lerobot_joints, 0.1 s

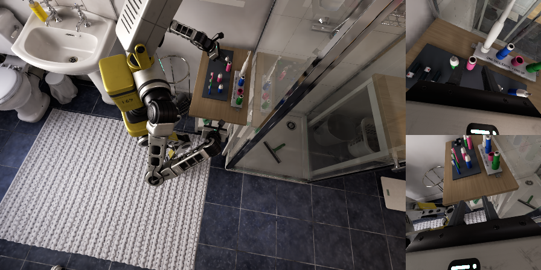R joints -31 31 38 139 -88 81 -47, 288 -247 135, 44 69 -58, 84 -54 0, 39. L joints 48 49 -60 117 -148 62 46, 519 147 111, 70 -24 -68, -33 -94 0, 41. Torso joints 381. Base. Camera 42 -573 973, 18 32 -93, 93 -37 5
{"right_j1.pos": -31.3, "right_j2.pos": 31.1, "right_j3.pos": 38.4, "right_j4.pos": 138.7, "right_j5.pos": -88.3, "right_j6.pos": 81.4, "right_j7.pos": -47.4, "right_grip.pos": 35, "left_j1.pos": 48.0, "left_j2.pos": 48.6, "left_j3.pos": -60.3, "left_j4.pos": 116.7, "left_j5.pos": -147.8, "left_j6.pos": 62.3, "left_j7.pos": 45.9, "left_grip.pos": 37, "t1.pos": 380.8, "forward.pos": 0.0, "left.pos": 0.0, "turn_left.pos": 0.0}

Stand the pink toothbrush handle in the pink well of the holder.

{"right_j1.pos": -31.2, "right_j2.pos": 31.2, "right_j3.pos": 38.5, "right_j4.pos": 138.8, "right_j5.pos": -88.3, "right_j6.pos": 81.5, "right_j7.pos": -47.2, "right_grip.pos": 35, "left_j1.pos": 47.8, "left_j2.pos": 49.4, "left_j3.pos": -60.9, "left_j4.pos": 116.3, "left_j5.pos": -147.6, "left_j6.pos": 60.7, "left_j7.pos": 45.5, "left_grip.pos": 37, "t1.pos": 380.2, "forward.pos": -0.1, "left.pos": 0.0, "turn_left.pos": 0.0}
